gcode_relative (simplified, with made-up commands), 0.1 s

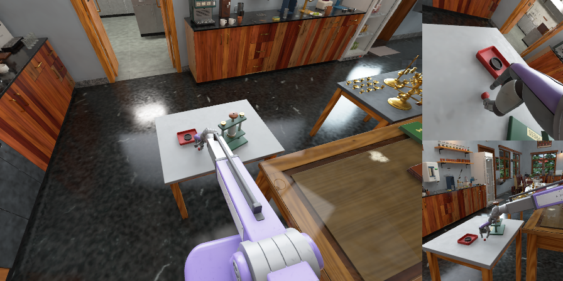R 752 78 34, -1 0 -100, 93 37 -1, 10, tips 15 27 122, 15 68 123, 6 36 86, -9 32 79, -18 32 70. Base. Head -12 49. Camera 32 155 920, 64 -14 -75, -21 -98 0

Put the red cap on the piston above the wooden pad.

G91 G1 X0.2 Y-0.1 Z-5.1 A0.2 B-0.2 C0.1 S1.3
M100 (thumb) 0.0 2.0 0.0
M100 (index) 0.5 -1.5 -0.5
